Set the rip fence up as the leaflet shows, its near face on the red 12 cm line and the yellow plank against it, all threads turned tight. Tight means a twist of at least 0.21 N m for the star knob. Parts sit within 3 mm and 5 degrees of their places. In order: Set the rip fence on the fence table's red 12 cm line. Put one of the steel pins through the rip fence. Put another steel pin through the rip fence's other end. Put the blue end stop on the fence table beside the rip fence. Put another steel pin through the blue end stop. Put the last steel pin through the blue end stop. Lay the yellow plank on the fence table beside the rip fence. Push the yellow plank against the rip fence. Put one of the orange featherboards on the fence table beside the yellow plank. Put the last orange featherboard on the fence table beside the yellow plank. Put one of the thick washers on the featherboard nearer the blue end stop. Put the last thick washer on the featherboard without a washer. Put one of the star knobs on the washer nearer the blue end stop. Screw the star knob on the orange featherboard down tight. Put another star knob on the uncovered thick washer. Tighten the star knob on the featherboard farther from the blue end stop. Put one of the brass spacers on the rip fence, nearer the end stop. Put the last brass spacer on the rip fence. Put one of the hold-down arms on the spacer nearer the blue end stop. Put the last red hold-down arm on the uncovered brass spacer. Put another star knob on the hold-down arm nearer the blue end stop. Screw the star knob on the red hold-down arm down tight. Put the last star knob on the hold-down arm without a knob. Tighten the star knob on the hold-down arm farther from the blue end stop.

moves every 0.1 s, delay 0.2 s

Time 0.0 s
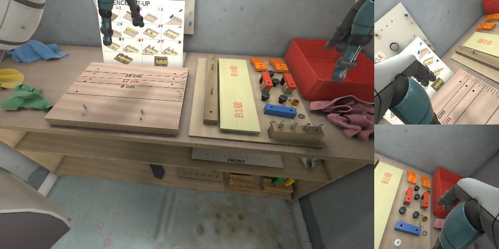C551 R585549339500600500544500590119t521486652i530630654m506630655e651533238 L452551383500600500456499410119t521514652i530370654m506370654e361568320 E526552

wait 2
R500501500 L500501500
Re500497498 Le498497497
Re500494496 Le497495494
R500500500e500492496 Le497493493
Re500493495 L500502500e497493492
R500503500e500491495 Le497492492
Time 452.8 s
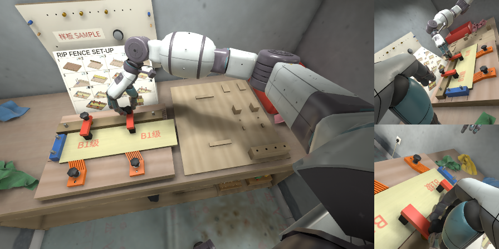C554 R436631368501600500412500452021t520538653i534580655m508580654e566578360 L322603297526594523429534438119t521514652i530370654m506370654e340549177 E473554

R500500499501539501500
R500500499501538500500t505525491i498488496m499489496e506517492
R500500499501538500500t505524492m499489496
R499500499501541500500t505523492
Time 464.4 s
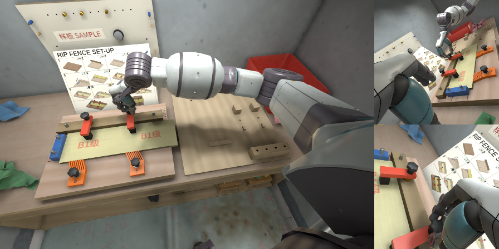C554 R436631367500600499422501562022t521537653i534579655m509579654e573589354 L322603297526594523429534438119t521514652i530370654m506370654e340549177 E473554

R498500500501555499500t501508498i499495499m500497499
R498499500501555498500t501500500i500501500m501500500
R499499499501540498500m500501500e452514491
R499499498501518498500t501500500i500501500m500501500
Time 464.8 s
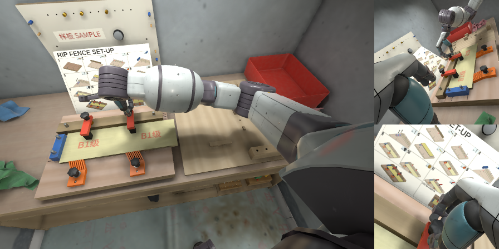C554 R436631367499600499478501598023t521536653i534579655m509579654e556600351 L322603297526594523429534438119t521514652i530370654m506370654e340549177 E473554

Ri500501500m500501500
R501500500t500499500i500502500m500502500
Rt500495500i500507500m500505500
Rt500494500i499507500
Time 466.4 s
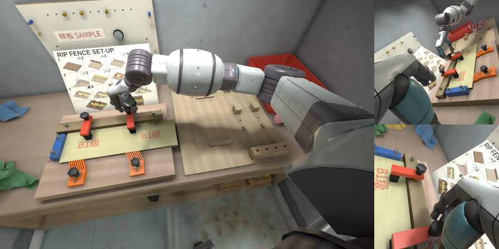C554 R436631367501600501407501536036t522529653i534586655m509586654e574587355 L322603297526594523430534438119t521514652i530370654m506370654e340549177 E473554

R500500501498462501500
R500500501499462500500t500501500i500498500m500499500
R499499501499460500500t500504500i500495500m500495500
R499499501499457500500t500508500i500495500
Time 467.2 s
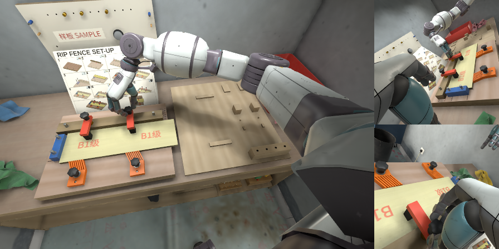C554 R436631368499600501434500425026t522535653i534582655m509581654e560580360 L322603297526594522429534438119t521514652i530370654m506370654e340549177 E473554

R502502499500539499500t503531489i498483495m499488494
R503500499500546500500t504536486i497482494m499486494e545501497
R502500499500544501500i497481494m499485494
R500500499500542501500
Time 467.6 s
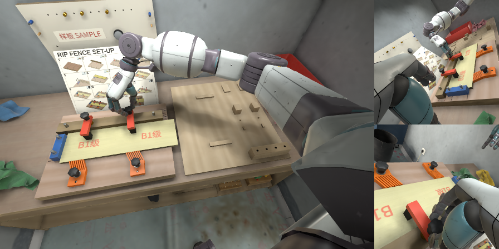C554 R436631368501600500428501430022t520537652i534580654m509578653e559580360 L322604297526594522430534438119t521514652i530370654m506370654e341549177 E473554

R499500498500540500500t507532488e525515490
R500501498500540500500t507530489i497483495m500487495e517526487
R500501499501540501500t507528490i497485495m500489495
R500501498501539501500t506526492i497486496m500490496
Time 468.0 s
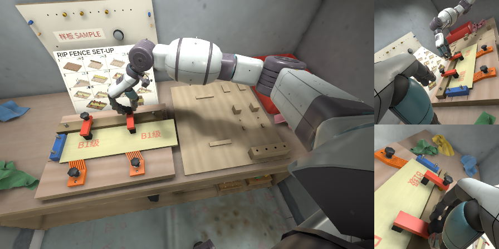C554 R436631368501600499400501493021t520537652i534580654m508577653e572581358 L322603297526594523430534438119t521514652i530370654m506370654e340549177 E473554

R499501498501540500500t505523493i497487496m499491497
R498501498501544500500t505522493i498487496m499492497
R498501499501547500500t505521494
R498501499501551500500i498488497m500493497
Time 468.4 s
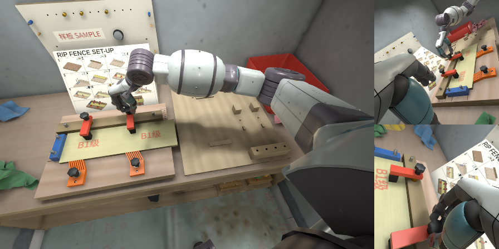C554 R436631367500600499410501543021t521537653i534580655m509577653e574589354 L322603297526594523429534438119t521514652i530370654m506370654e340549177 E473554

R497501499501554499500t504518495i498490498m500494498e450524492
R497501500501556499500t501507498i499496499m500498499
R497501500501551499500t500501500i500501500m500501500e442519489
R498500499501514498500t501500500
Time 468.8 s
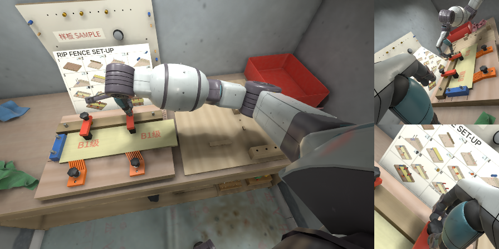C554 R436631367499600499462501593022t521536653i534580655m508577653e560599351 L322603297526594523429534438119t521514652i530370654m506370654e340549177 E473554

R498499500501472498500t502500500i500502500m500501500
R501499501501450499500t501499500e550477512
R502499500500445501500t500498500i500503500m500502500
R502499500499447501500t500496500i500505500m500506500
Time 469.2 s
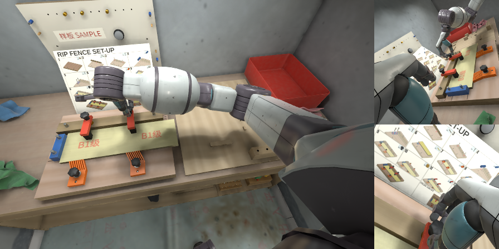C554 R436631367501600500473501596027t521534653i534582655m508579654e554602349 L322603297526594523430534438119t521514652i530370654m506370654e341549177 E473554

R500500500499450501500i500503500m501507500e537476507
R499499501499454502500i500502500
R500499501498459502500e517474509
R501499501498461501500m500500501
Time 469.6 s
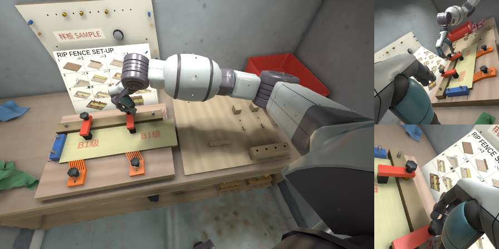C554 R436631367502600501414501551036t521530653i534586655m509586654e571591353 L322603297526594523429534438119t521514652i530370654m506370654e340549177 E473554

R501498502499462501500
R500499501498462501500
R499500501498462501500t500501500i500498500m500499500
R498499501499460500500t500505500i500495500m500495500
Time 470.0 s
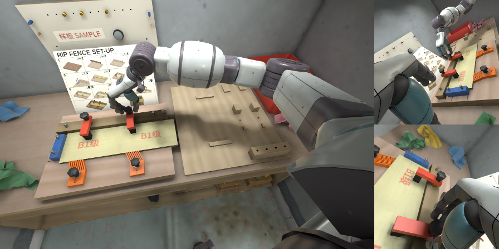C554 R437631367501600501400501495037t521530653i534586655m509586655e574583357 L322603297526594523429534438119t521514652i530370654m506370654e340549176 E473554

R499500501499457500500i500494500m500494500
R499499500499454500500t500505500i500494500m500494500e458495506
R499500500499450499500t500504500i500499500m500499500
R499499500500463499500t500504500
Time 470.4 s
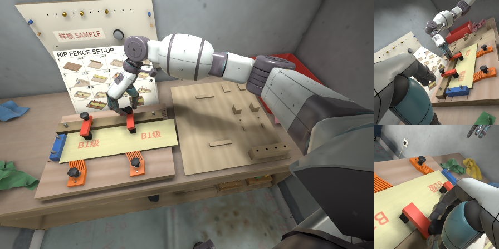C554 R436631368500600500421500439028t521534653i534582655m509582655e565582359 L322603297526594523429534438119t521514652i530370654m506370654e340549177 E473554

R499501500500503499500t500502499i499496499m500497499
R501501500500537499500t501515496i499489498m500491497e536502498
R503500499499548500500t502526492i498484496m499486495
R502499499500546501500t504531489i497483494m499486494
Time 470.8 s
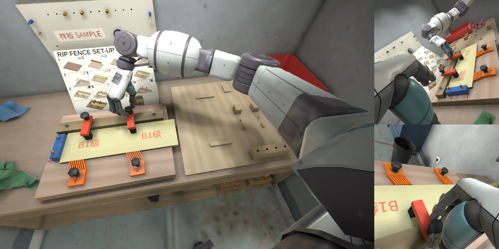C554 R437632368501600501437501423024t521536653i534581655m509580655e554581360 L322604297526594522430534438119t521514652i530370654m506370654e341549177 E473554

R500500499500542501500t504528491i497485495m499487495
R499500499500540501500t504524491i498486495m499489495e526506493
R500499499500539501500t504523493i498487496m500490496
R500499499500538501500t504521493i498489496m500491496
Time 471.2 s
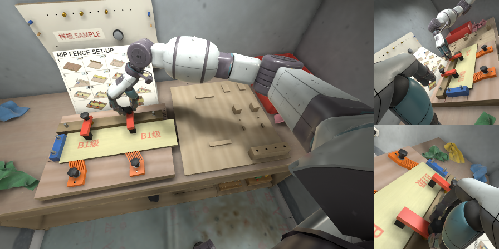C554 R436632368501600500404501471021t520537653i534579655m509578654e570581358 L322603297526594523429534438119t521514652i530370654m506370654e340549177 E473554

R499499499501538500500t504520494i498489497
R499499498501539500500m499492497
R499499498501541500500
R499500498501544500500
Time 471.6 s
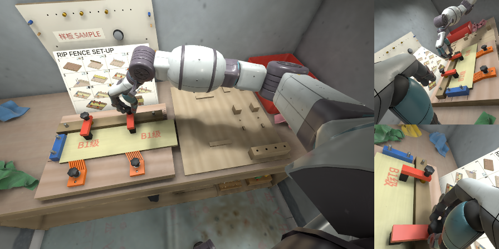C554 R436632368501600499404501527022t520537653i534579655m509578654e575584356 L322603297526594523430534438119t521514652i530370654m506370654e340549177 E473554

R498500499501548500500
R498500499501552499500t504519495i498490497m500492497
R498500499501555499500t502509498i499495499m500496499e444522493
R497500500501556499500t500500499i501500500m499500500
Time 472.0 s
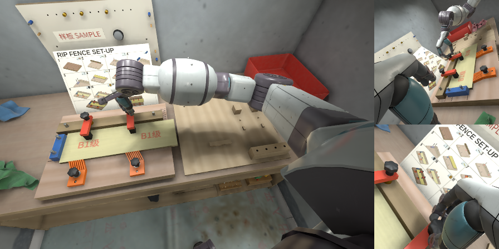C554 R436631367499600499448501585022t520537653i534579655m508578654e567593353 L322603297526594523429534438119t521514652i530370654m506370654e340549177 E473554

R498499499501527498500t500500499i500501500m500501500
R499498499501483498500t501500500m500501500e513490506
R501498500501455499500i500501500m501500500
R503499500500446500500t500499500i500502500m500501499e553475510
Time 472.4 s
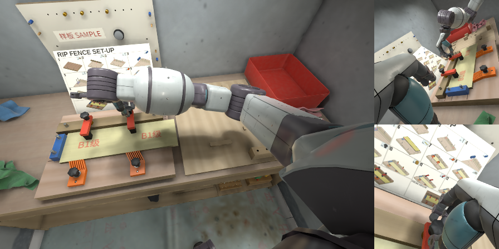C554 R436631367500600499496501600025t520535652i534580655m508580655e550602349 L322603297526594523430534438119t521514652i530370654m506370654e341549177 E473554

R503500500499446500500t499496500i500506500m500505500
R501499501499450501500t500496500i500506500m500507500
R499500501499454502500t501497500m501505500
R499500501498458502500i500501500e519475507
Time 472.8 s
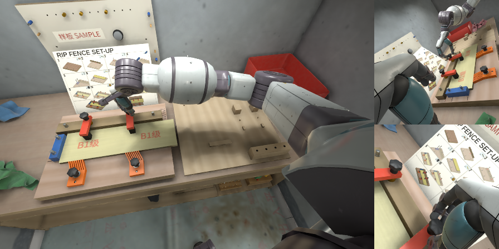C554 R436631367502600500435501576030t520533653i534583655m508582654e567592354 L322603297526594523429534438119t521514652i530370654m506370654e340549177 E473554

R500499501498461501500m501500500e510472510
R501498502499462501500
R501500501499462501500
R500499501498462500500
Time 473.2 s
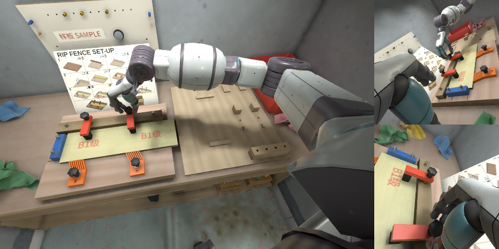C554 R436631367501600501402501522037t521530653i534587655m509587654e575582357 L322603297526594523430534438119t521514652i530370654m506370654e340549177 E473554

R499499501498461500500
R498500501499459500500
R499500500499457500500i499497499m500499500
R499499500499453499500t500503500i499494499m500495500e453496505
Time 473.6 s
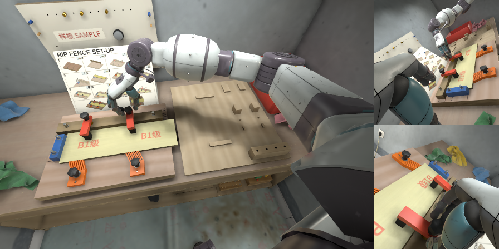C554 R437631368500600501409500459037t521530653i534587655m509587654e570579359 L322603297526594523429534438119t521514652i530370654m506370654e340549177 E473554

R498500500499449499500t500507500i500494500
R498499500499463499500t500503500i500501500m500499500
Rt501509498i499496499m499496498
R500499500500497499500t502523493i498487496m499487495
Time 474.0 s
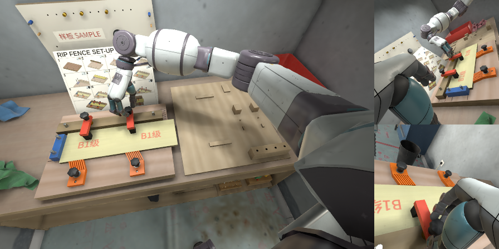C554 R436631368499600500455500411028t521534653i534582655m509583655e552578361 L322603297526594523429534438119t521514652i530370654m506370654e340549177 E473554

R501499499t503531489i498482495m499484494
R501499499500501500500t502523492i499486496m500489496
R501499499500518500500t503523492e520500500
R501499499500539499500t503525491i498486496m499489496
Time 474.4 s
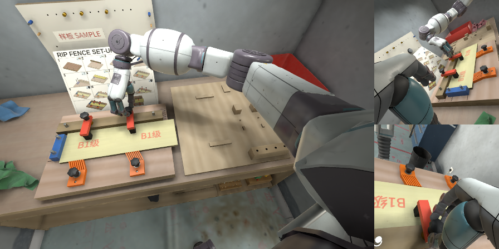C554 R436631368500600500460500408022t521538652i533580654m509579653e547578361 L322603297526594523429534438119t521514652i530370654m506370654e340549177 E473554

R503499499500548500500t503527490m499488495
R503499499500546501500t504531489i497484495m499486495e547501496
R502499499500543501500t505532487i497482494m499485494
R500499499500540501500e531502495
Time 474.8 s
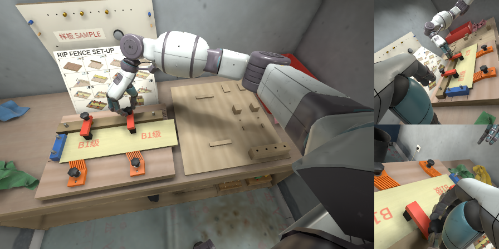C554 R437632368502600500419501442021t521538652i534580654m509579653e561579360 L322603297526594523430534438119t521514652i530370654m506370654e340549177 E473554

R499499499501538501500t505531488i498483494e523519489
R500499499501538501500e515524487
R500499499501539501500t504530489i498484495m500487495
R499499499501540501500t504528489
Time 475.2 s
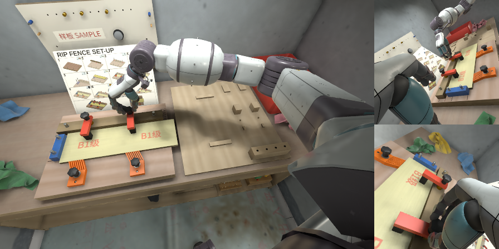C554 R437631367501600499400501497021t521538652i534580654m508579653e574581357 L322603297526594523430534438119t521514652i530370654m506370654e340549177 E473554

R499499499501541500500
R499499499501543500500t504527490i498485495m500488495
R499499499501546500500
R499499499501551500500t504526490
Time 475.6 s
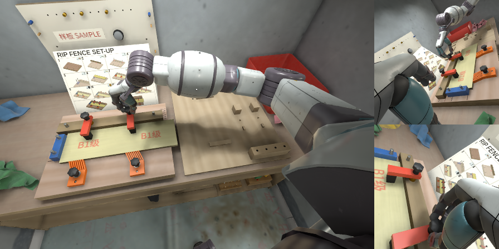C554 R437631367500600499416501554021t521538652i534580654m509579654e574589354 L322603297526594523429534438119t521514652i530370654m506370654e340549177 E473554

R498499499501554499500t503519494i498490497m499491497e449522494
R498499500501555499500t501506498i499497499m500497499
R498499500501546498500t499500500i500501500m500501500
R499498499501508498500t500500499e487501500
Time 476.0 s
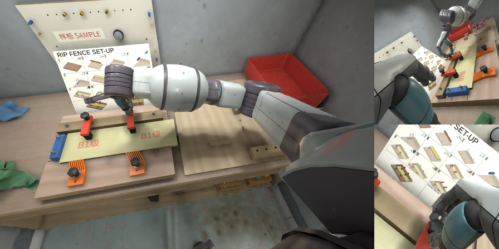C554 R436631367499600499476501597022t521538652i534580654m509579654e560599351 L322603297526594523429534438119t521514652i530370654m506370654e340549177 E473554

R500498499501470499500t501500500i500501500m500501500
R503498500500452499500i500501500e549477511
R503499500500448500500t500498500i500504500m500503500
R501500501499448501500t500495500i500505500m500505500
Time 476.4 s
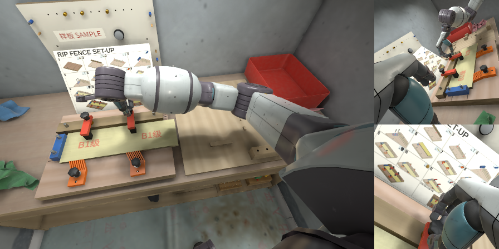C554 R436631367500600500473500596026t522535652i534582654m509581654e555601350 L322603297526594523430535438119t521514652i530370654m506370654e341549177 E473554

R500501500499450501500i499504500e537477507
R500499501499454501500t500497501
R500499501499457501500i500499500
R501500502498459501500e507477508
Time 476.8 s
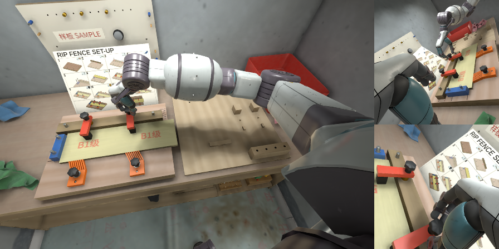C554 R437631367501600501415501552036t521531652i534587654m509586654e572591354 L322603297526594523430534438119t521514652i530370654m506370654e340549177 E473554

R500499502498461501500
R500499502499462501500
R499501500499461501500
R499500501498460500500
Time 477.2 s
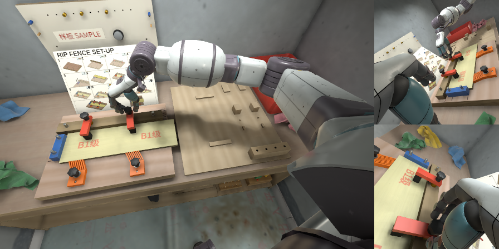C554 R437631367501600501400501495036t521530653i534586654m509586654e575582357 L322603297526594523429534438119t521514652i530370654m506370654e340549177 E473554

R499500501499458500500
R499500501499455500500e458495506
R499500500499452499500t500503500i500498500m500498500
R498499500499450499500t500505500i500494500m500495500
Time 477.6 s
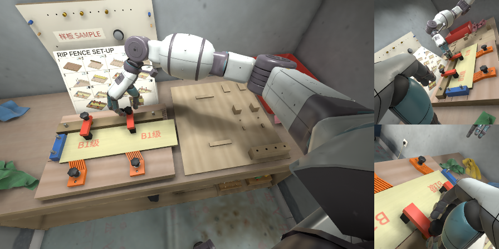C554 R437631368500600501420500440036t521530653i534586654m509586654e565581359 L322603297526594522429534438119t521514652i530370654m506370654e340549177 E473554

R498500499499457499500t500505500i500496500m500491500
R498499499500475499500t500504500i500495500m500501500
Rt500504500i500496500
Rt500503499i499499500m500498500
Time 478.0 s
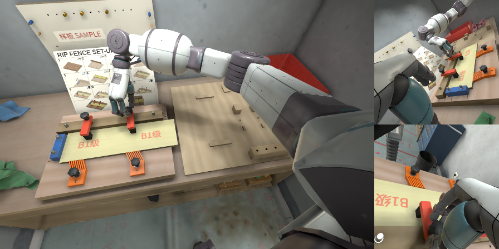C554 R437631368499600499468499405027t521534653i534582654m509582654e546579360 L322604297526594522429534438119t521514652i530370654m506370654e340549177 E473554

Rt501515496i498494498m500490498
Rt502520494i498492497m499488497
R499500500500501499500t502520494i499491497m499489496
R499501501500515499500t502524492i499490497m499487495e515500502
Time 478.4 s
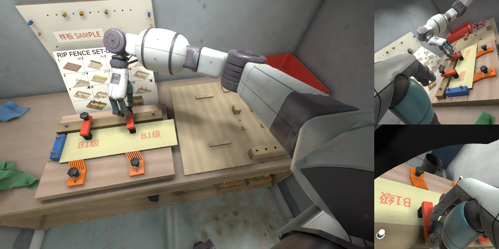C554 R436631368500600500475500403023t521537653i533579654m509582655e543578360 L322603297526594523429534438119t521514652i530370654m506370654e340549177 E473554

R498502501500534500500t502527491i499489497m500486495
R499502501500544501500t502529489i498487496m500485494
R500502501500545501500t502532487i498486495m499484493e547506496
R500502501500544501500t502531488
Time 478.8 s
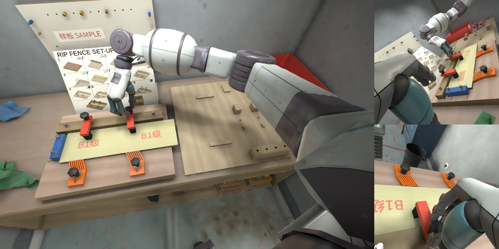C553 R436631368502600500446501416021t523538653i534578654m509581654e550578361 L322603297526594523430534438119t521514652i530370654m506370654e340549177 E473554

R499502500500544501500t501530489i497487496m499484494
R499502500500542501500t501529489
R500502500501540501500t501528489i498488496m500486494e526507493
R500502501501538501500t501527490i498488496
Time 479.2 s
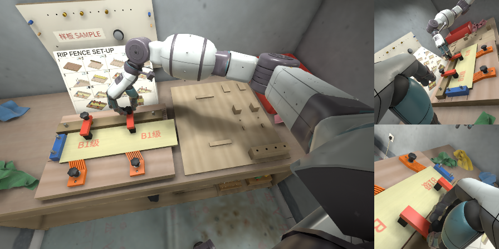C553 R436631368501600499406501466021t523538653i534578654m508580654e567580359 L322603297526594523430534438119t521514652i530370654m506370654e340549177 E473554

R500502501501538501500t501525491m500486495
R500502501501538501500i498489497
R500502501500540500500
R500502501500542500500
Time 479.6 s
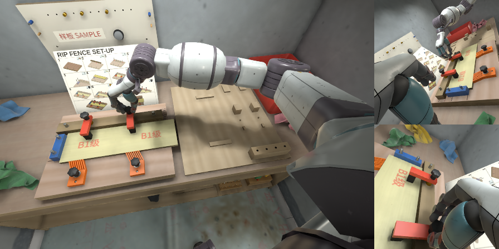C553 R436631367500600499402501522021t522538652i534578654m509581654e575583357 L322603297526594523430534438119t521514652i530370654m506370654e340549177 E473554

R500502502501544500500t502524492i497490497m499486495
R500502501501546499500t503523492i497491497
R501502501501546499500t505522493e461519495
R500502501501545499500t508522493i498492497
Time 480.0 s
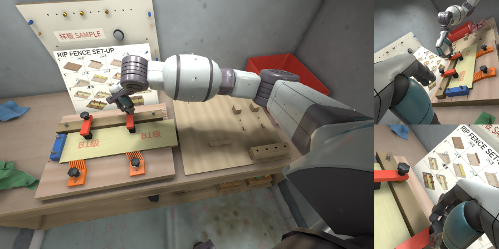C553 R436631367499600499433500574021t518538652i534577654m509582655e571590354 L322603297526594523429534438119t521514652i530370654m506370654e340549177 E473554

R500501501501537499500
R501501501501525498500
R501500500500499500500t512523493m499485494
R501500500
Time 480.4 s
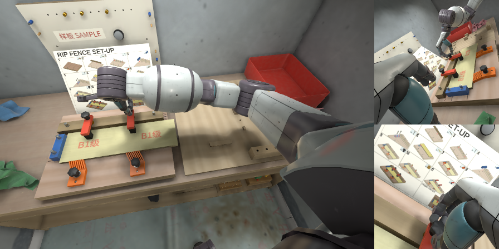C554 R436631367498600499484500599021t514538652i534576653m509582655e556598351 L322603297526594523429534438119t521514652i530370654m506370654e340549177 E473554

Rt513524493
hold
hold
R500500499500493500500t513525492i498491497
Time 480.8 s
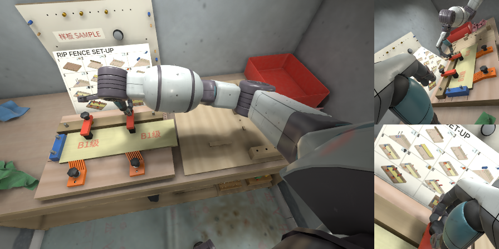C554 R435631367498600499478500598021t516538652i534577653m509582655e556599351 L322603297526594523429534438119t521514652i530370654m506370654e340549177 E473554

R500500498500487500500
R500500498500491500500t513526491i498490497m500484493
Rt511527491i498488497e502497502
hold
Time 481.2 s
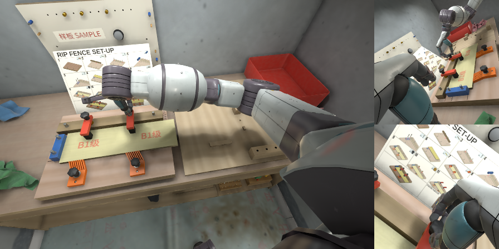C554 R436631366498600499467500594021t519538652i534578654m508581654e559598351 L322603297526594523430534438119t521514652i530370654m506370654e340549177 E473554

Ri497487496m499484493
Rt509526491i497488496
hold
Rt507519494i498491497m499489495
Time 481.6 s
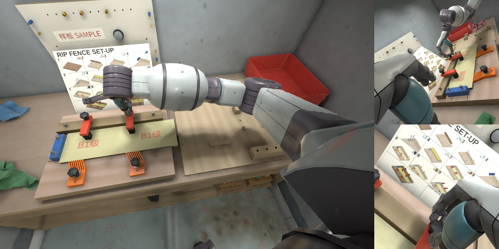C554 R436631366498600499466500594021t520538652i534578654m509581654e560597352 L322603297526594523429534438119t521514652i530370654m506370654e340549176 E473554

Rt503507498i499497499m500496498
Rt500499500i500501500m501500500
Rm501500500
Rt501500500m500501500
Rt501500500i500501500
Rt501497500i500503500m500503500
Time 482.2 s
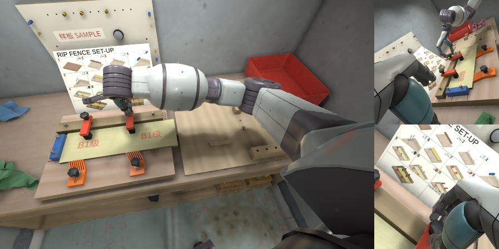C554 R436631366498600499466500594025t519536653i534580654m509583655e560597352 L322603297526594523429534438119t521514652i530370654m506370654e340549176 E473554

Rt501492500i500507500m500506499
Rt501489500i500510500m500509499
Rt501493501i500506501m500505500
Ri500503500m500501500
hold
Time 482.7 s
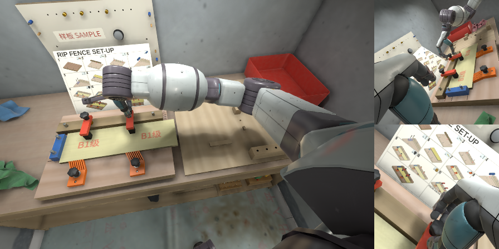C554 R436631366498600499466500594039t520529653i534587654m509589654e560597352 L322603297526594523429534438119t521514652i530370654m506370654e340549177 E473554

R500498500m500499500
R500489500
R500480499500499500500t500498500i500501501m500501501
R505475496500495500500t500495500i500505501m500505501
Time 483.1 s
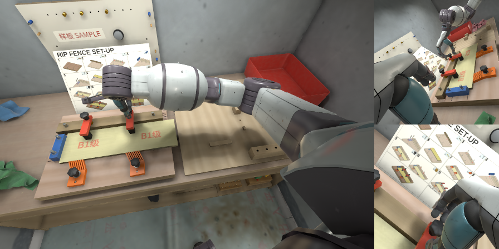C554 R436630366498600499466500594044t521526654i534590654m509591654e559597352 L322603297526594523429534438119t521514652i530370654m506370654e340549177 E473554

R511476492500490500500t500492500i500507500m500508500
R522476484500482500500e532482505
R530476477500475499500e546479503
R535478474500471499500e553479499
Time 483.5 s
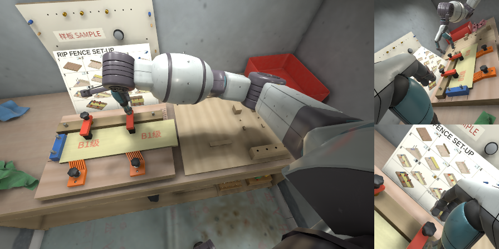C554 R439620363498600499456500590056t521520654i534596655m509597655e562593354 L322603297526594523430534438119t521514652i530370654m506370654e340549177 E473554

R536482473499470500500e554480496
R534487474499471500500e551481494
R529491477499474500500e544483492
R521496483499481500500
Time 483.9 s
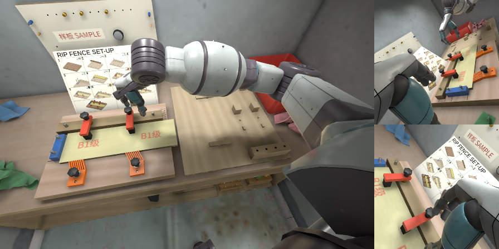C554 R453611352500600500423500564060t521518654i534598655m509599654e583584354 L322603297526594523430534438119t521514652i530370654m506370654e340549177 E473554

R514502489499488500500
R507504495499494499500
hold
R500500500499499500500
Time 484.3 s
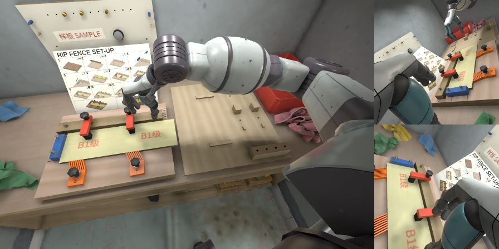C554 R462610346500600500410500543060t521518654i534598655m509599654e597579351 L322603297526594523430534438119t521514652i530370654m506370654e340549177 E473554

hold
hold
hold
hold
